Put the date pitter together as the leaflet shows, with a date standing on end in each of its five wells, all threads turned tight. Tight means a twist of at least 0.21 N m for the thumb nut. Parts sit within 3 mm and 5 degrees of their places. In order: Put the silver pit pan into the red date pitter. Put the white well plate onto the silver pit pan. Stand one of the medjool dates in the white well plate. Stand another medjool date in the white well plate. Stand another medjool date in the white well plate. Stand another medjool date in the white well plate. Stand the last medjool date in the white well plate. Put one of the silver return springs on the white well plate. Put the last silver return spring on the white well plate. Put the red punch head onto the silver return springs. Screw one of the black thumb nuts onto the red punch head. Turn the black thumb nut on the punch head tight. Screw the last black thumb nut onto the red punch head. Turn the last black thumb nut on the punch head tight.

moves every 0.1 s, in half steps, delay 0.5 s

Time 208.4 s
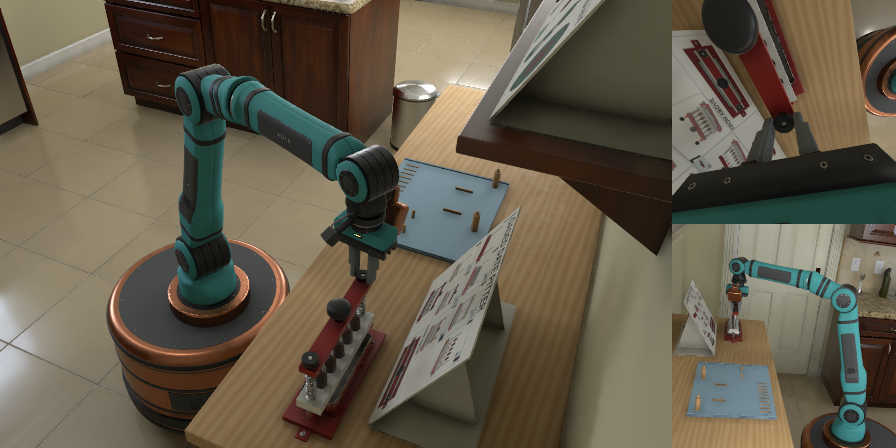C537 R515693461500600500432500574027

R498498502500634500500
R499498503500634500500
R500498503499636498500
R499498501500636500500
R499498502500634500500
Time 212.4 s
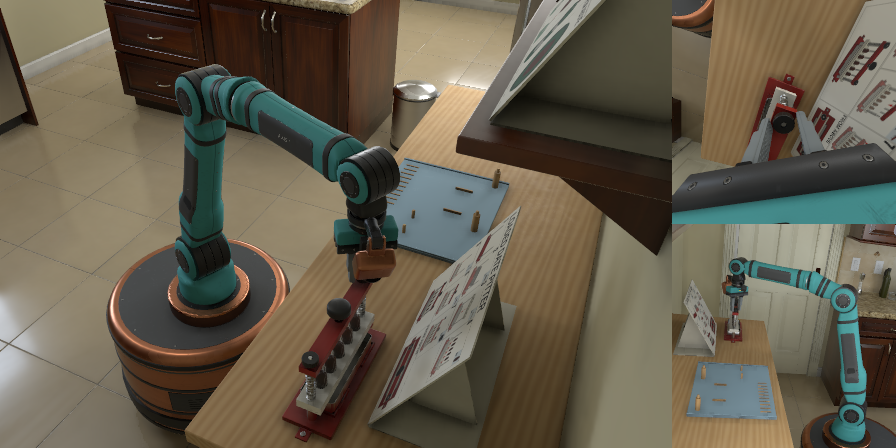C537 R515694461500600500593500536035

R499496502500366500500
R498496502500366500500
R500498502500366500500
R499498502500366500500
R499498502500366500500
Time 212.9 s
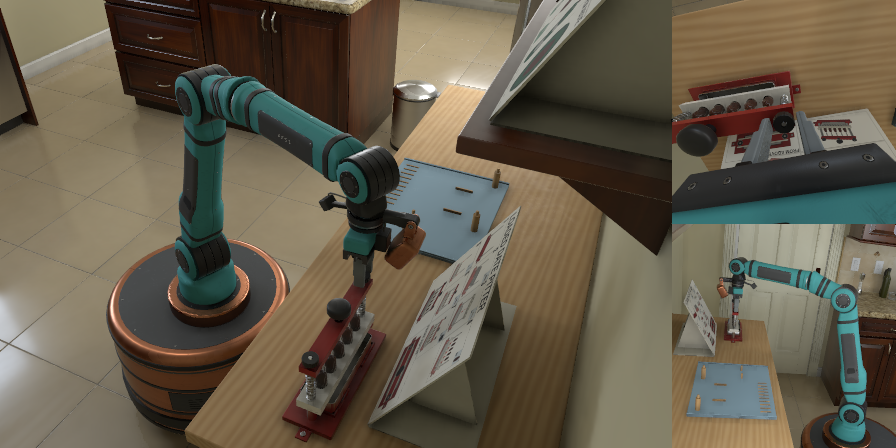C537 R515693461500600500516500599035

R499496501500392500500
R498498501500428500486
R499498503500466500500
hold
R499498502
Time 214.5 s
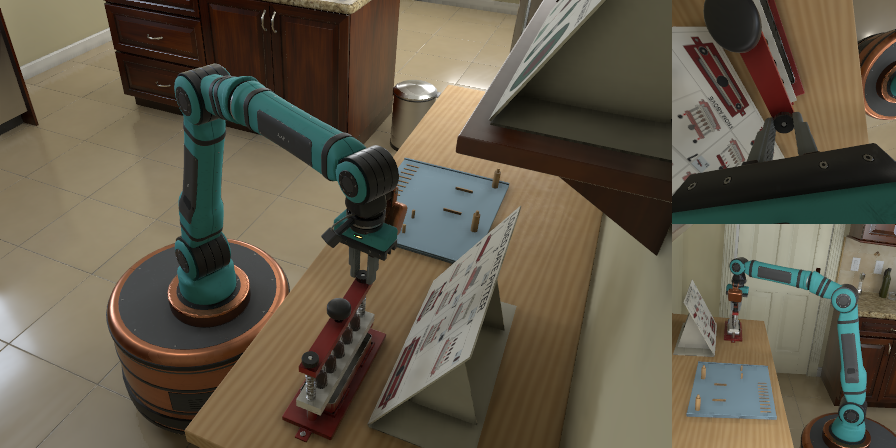C537 R515693461500600499429501571025

R500498502500630500500
R499498503500630500500
R499498503500630500500
R499498501500630500500
R499498502500630500500
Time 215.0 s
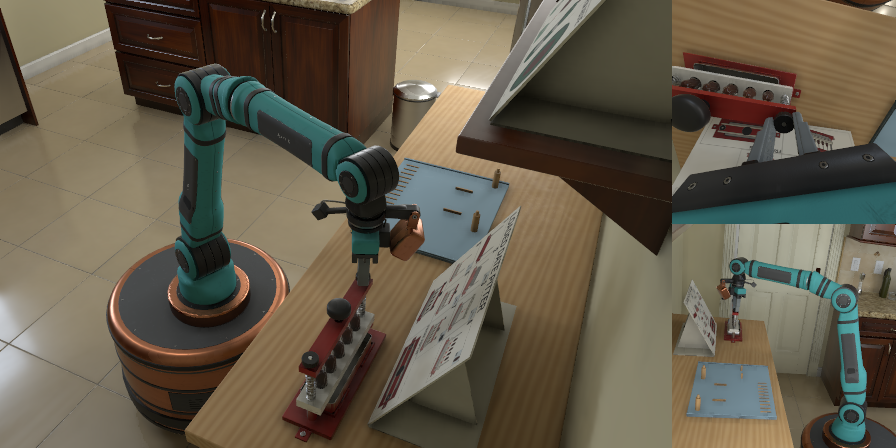C537 R515693461500600500523500597025

R499498502500630500500
R500498502500630500500
R500498502500630500500
R498498502500630500500
R499498503500630500500
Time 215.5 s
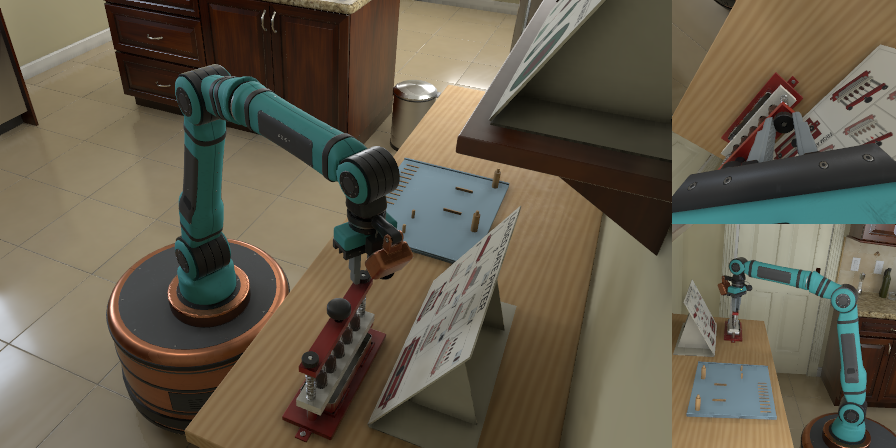C537 R515694461500600500595500532025

R498498501500630500500
R499498501500630500500
R499498502499630502500
R499498502499630502500
R498498502500630500500
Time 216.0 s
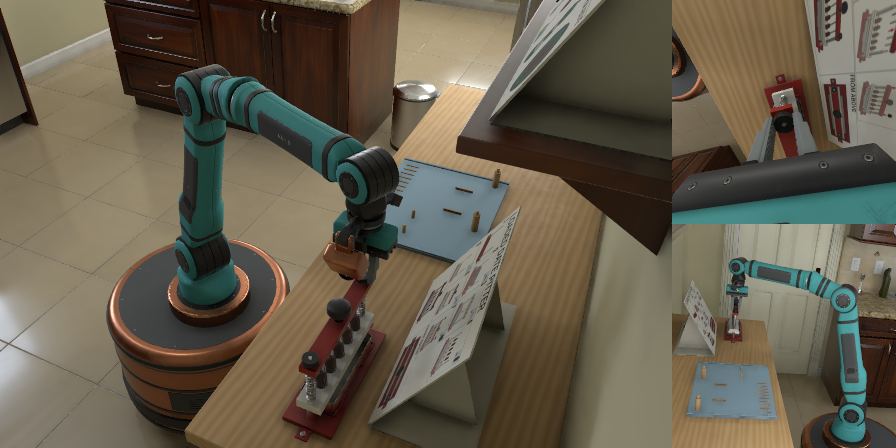C537 R515694461500600501578500437025

R498498502500626500500
R498498502500594500500
R499498503500550500510
hold
hold
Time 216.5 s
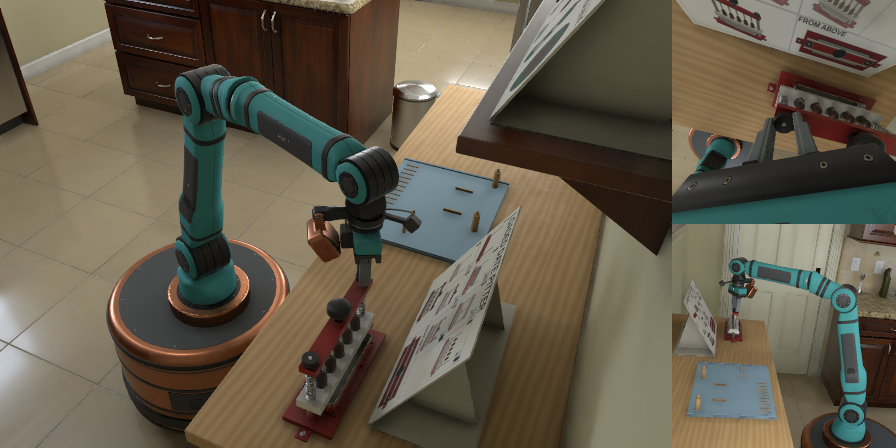C537 R515694461500600500488500401025

hold
R498498501500496500500
R498498501500464500500
R498498501500420500500
R499496503500386500500
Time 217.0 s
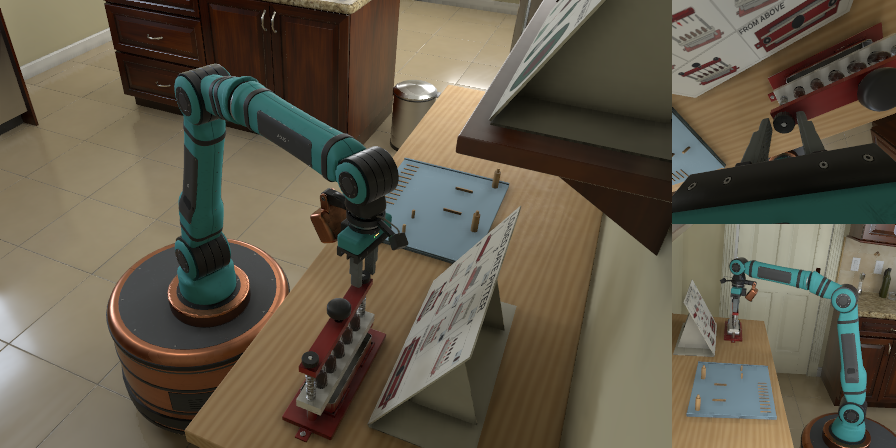C537 R515694461500600500440500420035

R499496503500374500500
R499496502500372500500
R500498502498372500500
R500498502498370500500
R499498502498370499500
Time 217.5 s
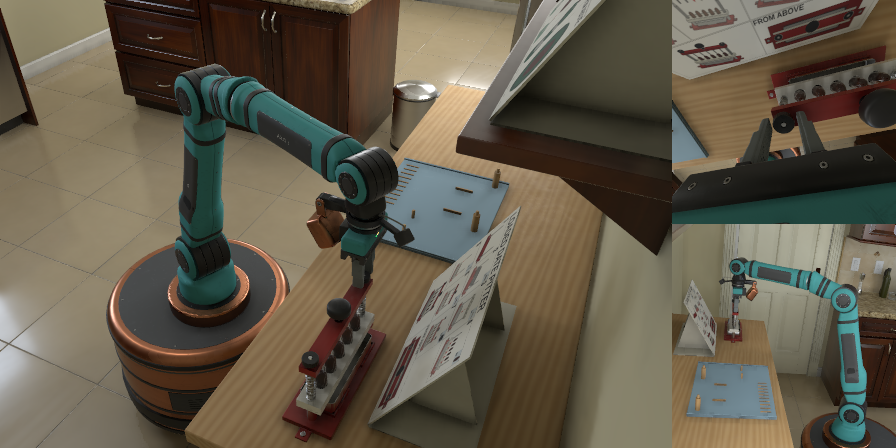C537 R515694461500600500475500403035

R498498503500372500500
R499498501500372500500
R500498503500372500500
R499496503500372500500
R498496502500372500500
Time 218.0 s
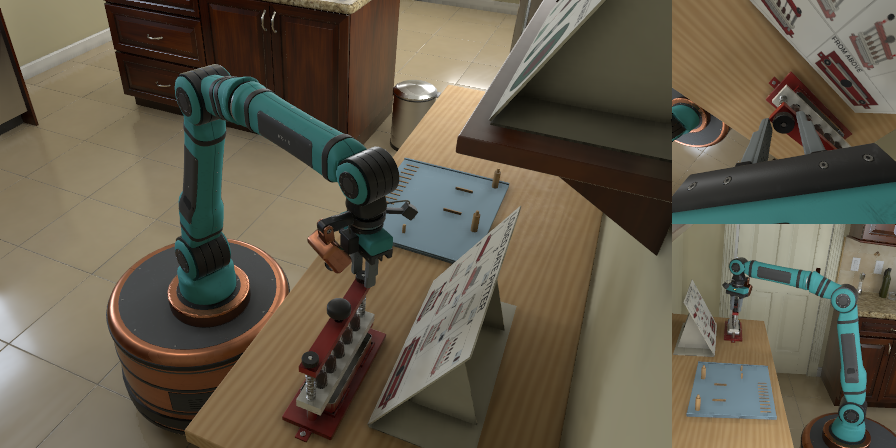C537 R515694461500600500568500427035

R498496502500372498500
R498498502500370498500
R499498502501370498500
R499498502500372500500
R500498503500372500500
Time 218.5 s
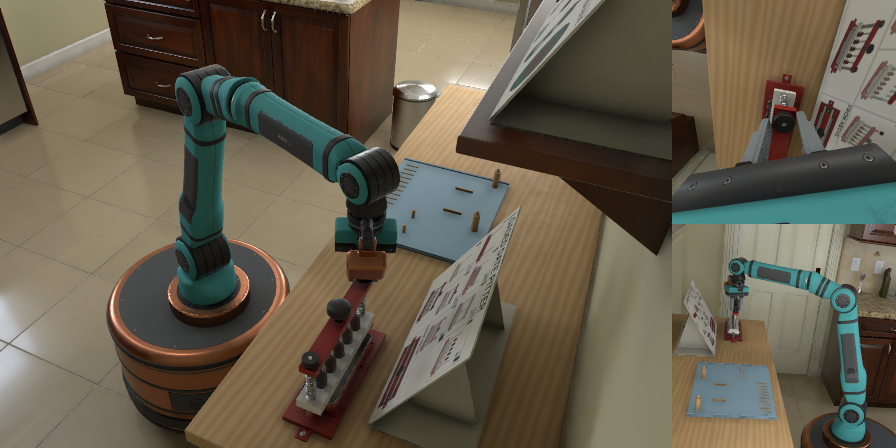C537 R515694461499600500598501517035

R498498501500372500500
R499496503499372498500
R498496500500372498500
R500498502500372500500
R500498502500372500500
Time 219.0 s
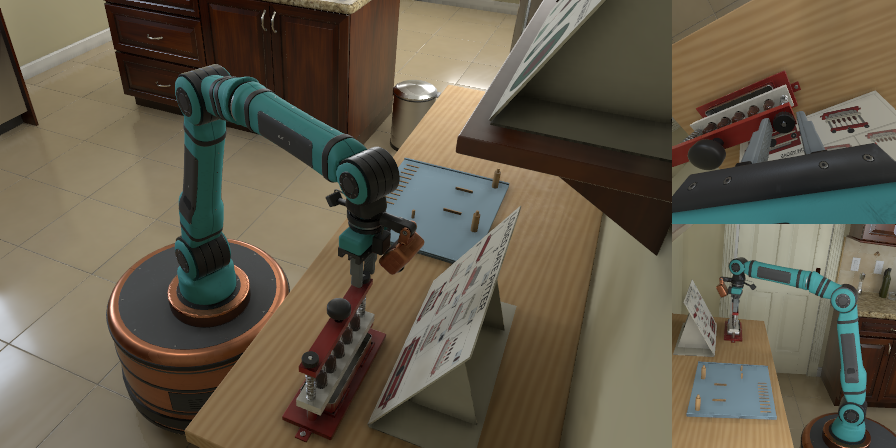C537 R515694461499600500538500592035

R499498502500396500500
R499496502500430500484
R499496501500466500500
R500498503
hold
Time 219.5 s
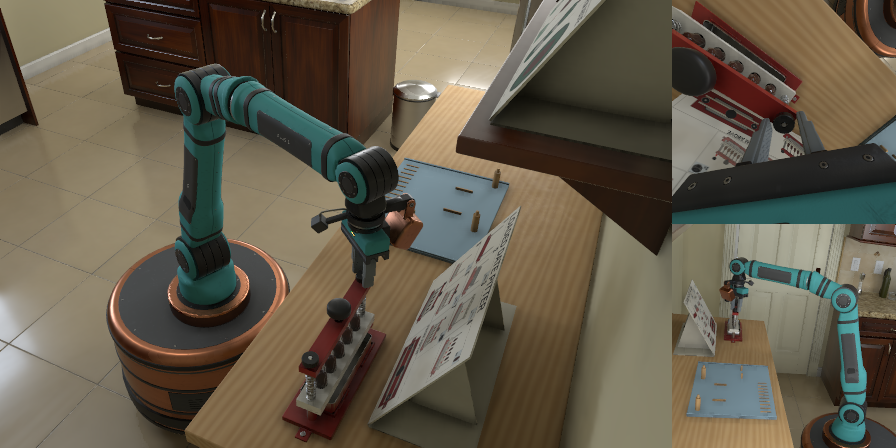C537 R515694461500600500443500582035

R500498503500500500493
hold
hold
R500498503500546500500
R500498503500592500500
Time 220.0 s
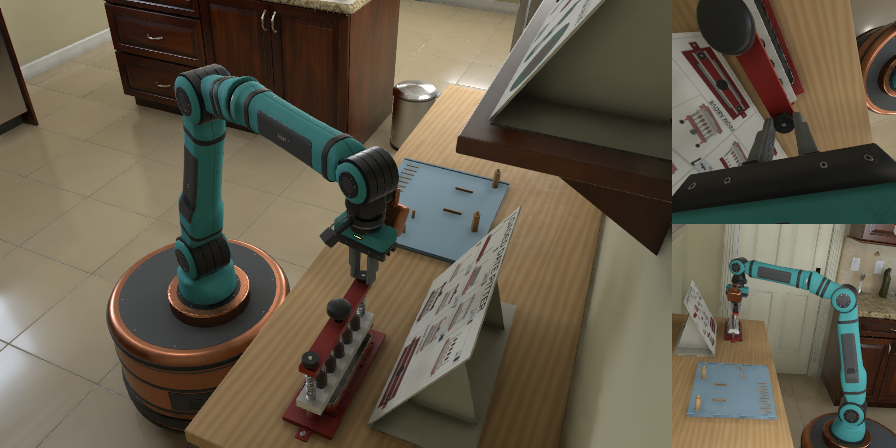C537 R515694461500600500420500560026

R500498503500628500500
R500498503500632500500
R499498502500632500500
R499498502500632500500
R500498502500634500500
R500498502500634500500
R501498502500634500500
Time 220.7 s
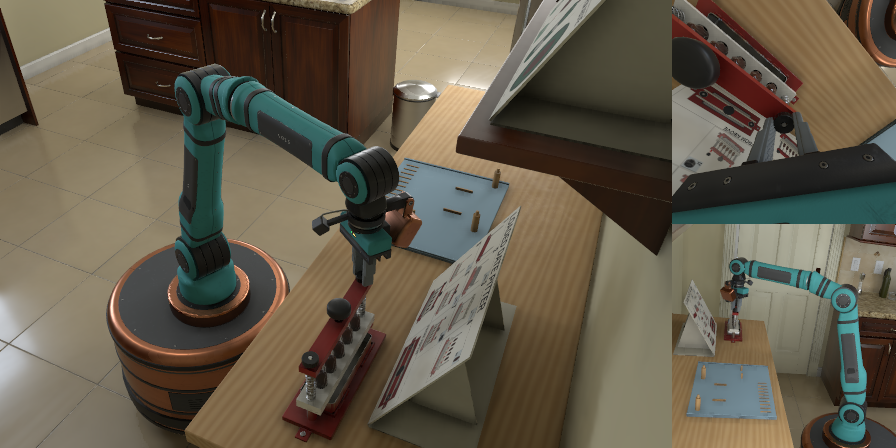C537 R515694461500600500482500598026

R499498503499632498500
R499498501499632499500
R499498502498632499500
R499498502500622500500
R500498502500600500500
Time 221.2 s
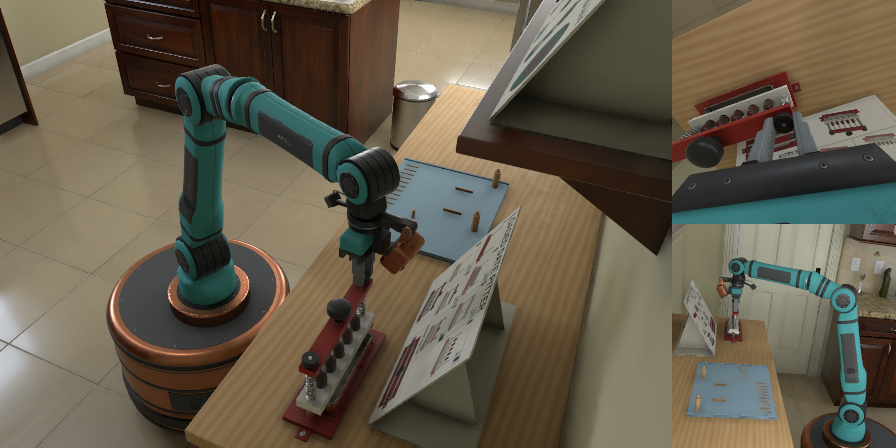C537 R515694461499600501568500573026

R500498502500580500500
R498498502500568500500
R499498502500564500500
R498498501500564500500
R498498501500564500500
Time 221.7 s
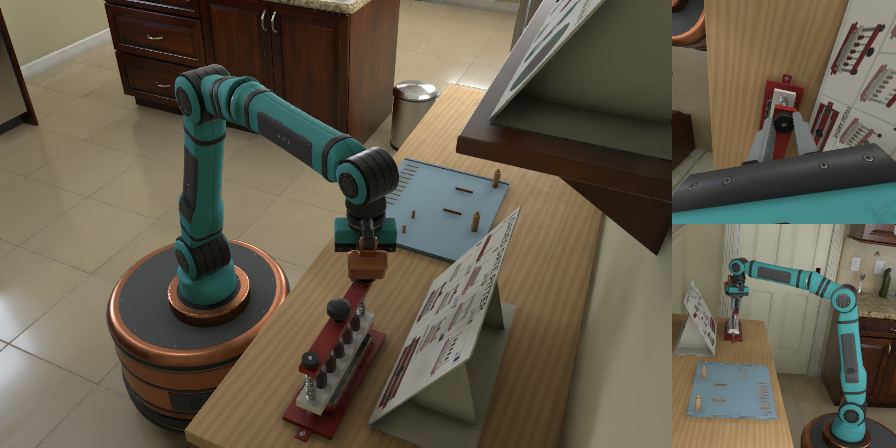C537 R515694461500600500599500486026

R498498501500564500500
R498498501500554500500
R499498501500534500500
hold
hold
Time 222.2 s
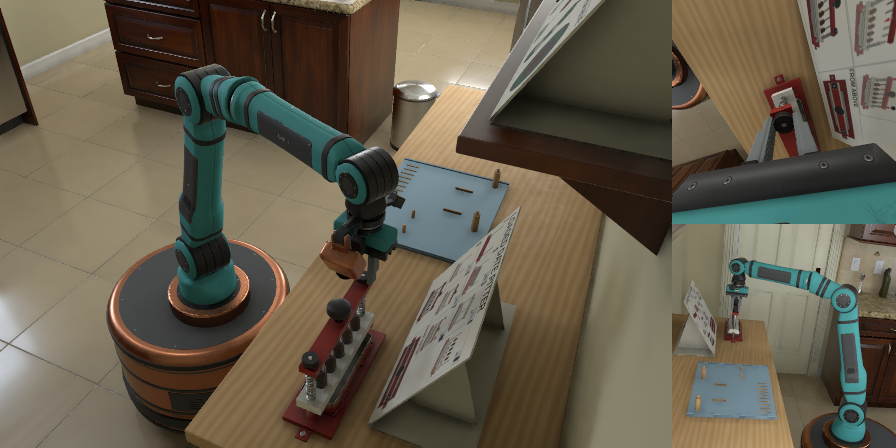C537 R515694461500600500579500439026

hold
R499498502500512500500
R499498502500520500500
R499498502500526500500
R499498502500526500500
